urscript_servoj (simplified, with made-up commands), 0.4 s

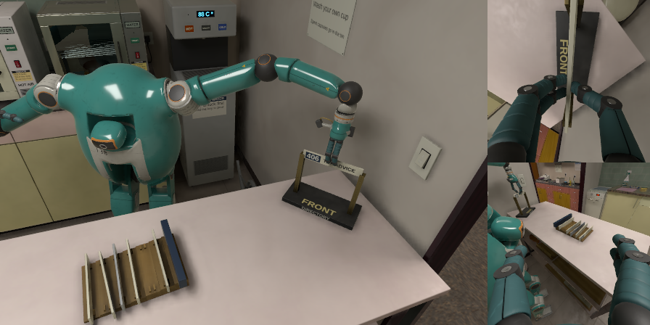R joints -1 56 52 132 128 -79 63, 277 -283 322, 41 86 -31, 91 -42 3, 126, tips 0 -75 146, 12 74 147, -12 74 147. L joints 56 119 -77 54 -51 84 100, 201 777 216, 9 -3 -100, -86 49 -9, 0, tips 0 10 145, 12 -8 146, -12 -8 146. Torso joints 486. Base. Camera 1062 475 842, -80 0 -61, -3 100 4
right: servoj([-0.0114, 0.9839, 0.9053, 2.2978, 2.2367, -1.3827, 1.0978])
right: rq_move(0)
right: set_thumb([0.000, -0.075, 0.146])
right: set_index([0.012, 0.074, 0.147])
right: set_middle([-0.012, 0.074, 0.147])
left: servoj([0.9747, 2.0824, -1.3372, 0.9504, -0.8840, 1.4685, 1.7438])
left: rq_move(254)
left: set_thumb([0.000, 0.010, 0.145])
left: set_index([0.012, -0.008, 0.146])
left: set_middle([-0.012, -0.008, 0.146])
set_torso([0.486])
set_base([0.000, 0.000, 0.0000])

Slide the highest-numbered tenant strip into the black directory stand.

left: servoj([0.9214, 2.0236, -1.4360, 0.9420, -0.7838, 1.3783, 1.7009])
left: rq_move(255)
left: set_thumb([0.000, -0.011, 0.133])
left: set_index([0.012, 0.008, 0.138])
left: set_middle([-0.012, 0.008, 0.138])
